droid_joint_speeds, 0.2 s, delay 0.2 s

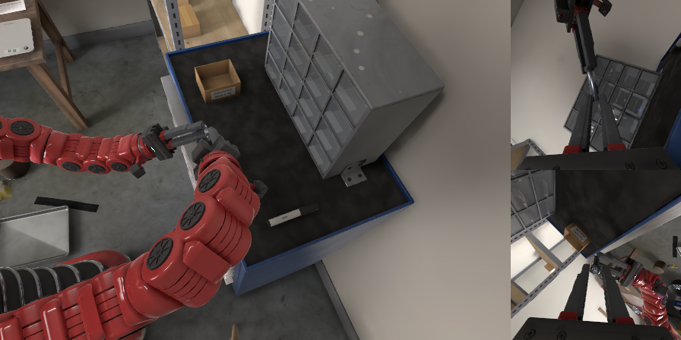R joints 12 23 -8 14 49 -35 -102, 699 70 158, 10 80 -60, -75 -33 -57, 21. L joints -55 -4 32 15 -99 -18 -75, 696 125 113, 84 -28 47, 29 -49 -82, 12. Torso joints 734. Camera 628 -257 699, 23 38 -90, 93 -37 8

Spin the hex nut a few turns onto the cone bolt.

[0.00, 0.00, 0.00, 0.00, 0.00, 0.00, 0.00, 0.83, 0.00, 0.00, 0.00, 0.00, 0.00, 0.00, 0.00, 1.00, 0.000]
